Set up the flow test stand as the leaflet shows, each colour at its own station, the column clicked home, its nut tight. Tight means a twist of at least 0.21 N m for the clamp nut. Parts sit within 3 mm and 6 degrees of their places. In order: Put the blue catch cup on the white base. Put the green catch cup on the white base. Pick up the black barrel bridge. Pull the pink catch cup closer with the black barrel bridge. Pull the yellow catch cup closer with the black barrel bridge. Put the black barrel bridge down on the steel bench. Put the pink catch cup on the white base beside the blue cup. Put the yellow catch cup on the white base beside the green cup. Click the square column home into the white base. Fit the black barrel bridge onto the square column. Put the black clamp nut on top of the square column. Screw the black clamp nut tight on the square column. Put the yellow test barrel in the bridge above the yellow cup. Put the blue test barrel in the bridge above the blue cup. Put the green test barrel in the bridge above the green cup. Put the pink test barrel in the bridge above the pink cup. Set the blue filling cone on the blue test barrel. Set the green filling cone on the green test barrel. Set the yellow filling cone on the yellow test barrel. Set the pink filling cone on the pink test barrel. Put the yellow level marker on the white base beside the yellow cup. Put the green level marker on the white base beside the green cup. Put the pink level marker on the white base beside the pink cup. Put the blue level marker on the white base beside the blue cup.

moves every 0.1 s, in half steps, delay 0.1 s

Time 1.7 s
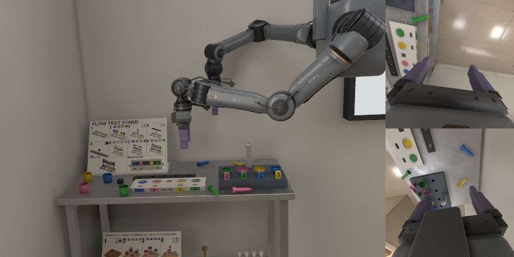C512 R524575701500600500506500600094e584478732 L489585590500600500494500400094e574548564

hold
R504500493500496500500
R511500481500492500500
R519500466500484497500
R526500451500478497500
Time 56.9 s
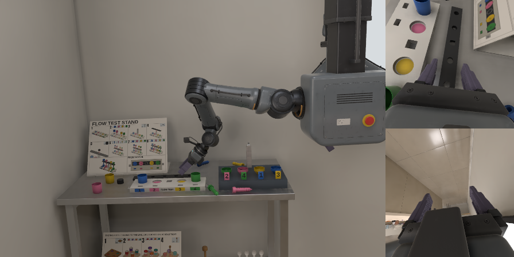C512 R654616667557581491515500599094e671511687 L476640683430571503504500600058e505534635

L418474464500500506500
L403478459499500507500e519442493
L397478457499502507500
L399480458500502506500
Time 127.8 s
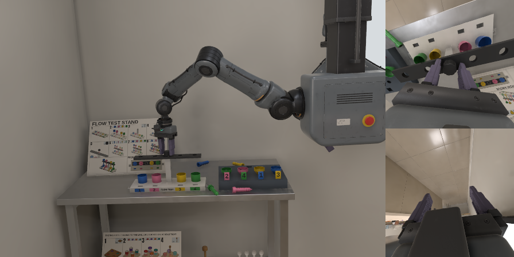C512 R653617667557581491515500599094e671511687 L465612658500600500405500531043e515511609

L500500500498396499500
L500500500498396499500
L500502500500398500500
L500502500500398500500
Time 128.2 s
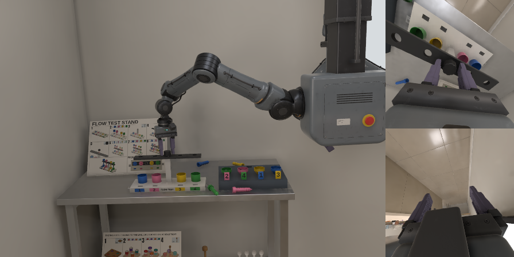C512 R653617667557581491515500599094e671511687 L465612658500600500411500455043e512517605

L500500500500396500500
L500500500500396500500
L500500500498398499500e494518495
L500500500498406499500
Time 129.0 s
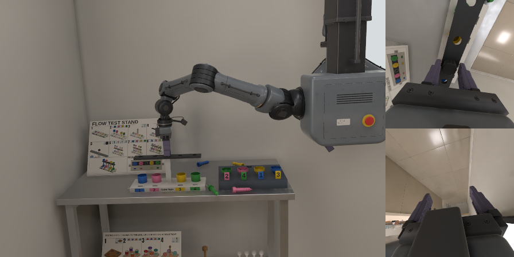C512 R653617667557581491515500599094e671511687 L465613658500600500505500400043e510524602

L500500500500500500460
L500500500500500500460
hold
L500500500500500500466
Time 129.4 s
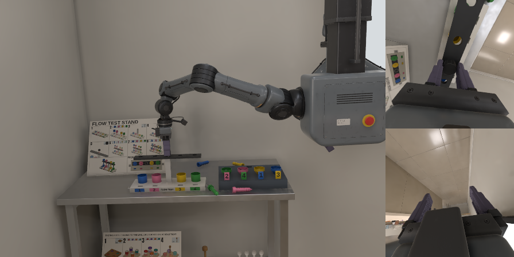C512 R653617667557581491515500599094e671511687 L465613658500600500505500400031e510524602

L500500500
L500500500500508500500
L500500500500546500500
L500500500500584500500
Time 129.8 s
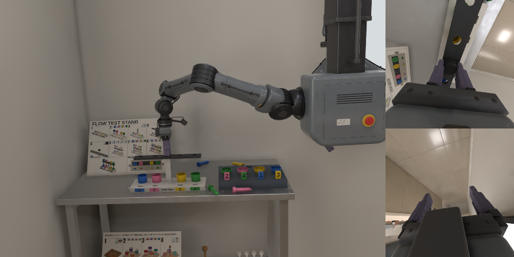C512 R653617667557581491515500599094e671511687 L465613658500600500490500400031e510523602

L500500500500602500500
L500500500500606500500
L500500500500606500500
L500500500500606500500
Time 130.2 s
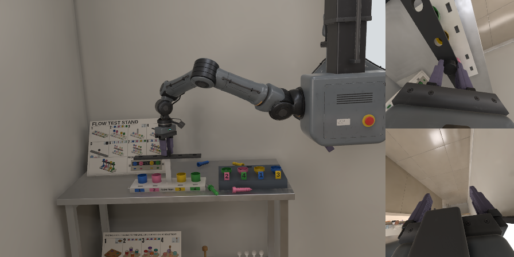C512 R653617667557581491515500599094e671511687 L465613658500600500422500437031e512518605

L500500500500606500500e513468516
L500500500500606500500
L500500500500606500500
L500500500502606501500
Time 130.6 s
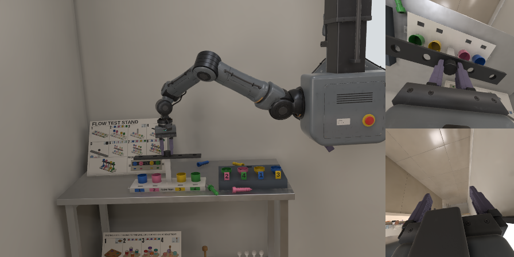C512 R653617667557581491515500599094e671511687 L465613658500600500401500512031e514512608

L500500500500606500500
L500500500500606500500
L500500500502606501500e518472526
L500500500500606500500
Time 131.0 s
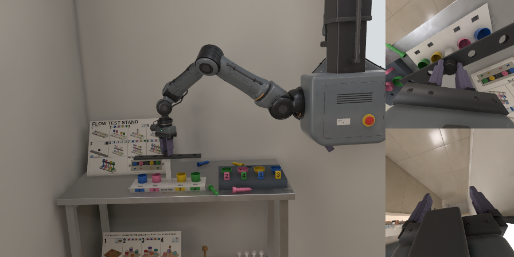C512 R653617667557581491515500599094e671511687 L465613658500600500440500580031e517506613

L500500500500606500500
L500500500501604498500
L500500500501604498500
L500500500500606500500
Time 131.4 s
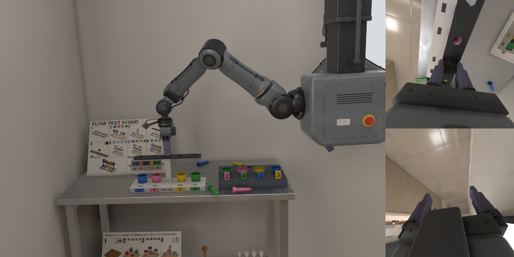C512 R653617667557581491515500599094e671511687 L465613658500600500516500599031e521501620

L500500500500606500500
L500500500501606498500
L500500500501606498500
L500500500500606500500e516486540
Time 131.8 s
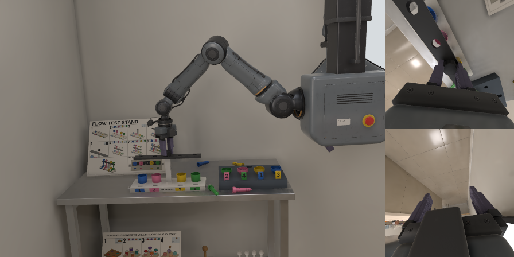C512 R653617667557581491515500599094e671511687 L465613658500600500582500557031e524498627

L500500500500606500500
L500500500501606498500
L500500500501606498500
L500500500500604500500
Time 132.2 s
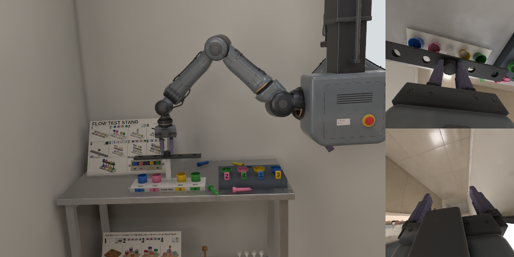C512 R653617667557581491515500599094e671511687 L465613658500600500598500480031e527496635

L500500500500606500500
L500500500500606500500
L500500500500606500500
L500500500500606500500
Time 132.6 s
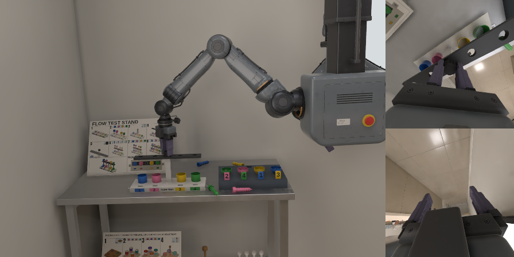C512 R653617667557581491515500599094e671511687 L465613658500600500553500416031e529496644

L500500500500606500500
L500500500500598500500
L500500500500560500500
L500500500500520500500
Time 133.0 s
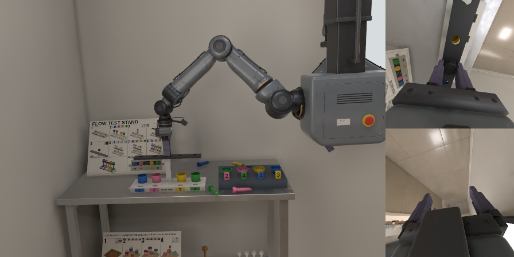C512 R653617667557581491515500599094e671511687 L465613658500600500490500400031e531498651

hold
hold
L500500500500500500513
hold
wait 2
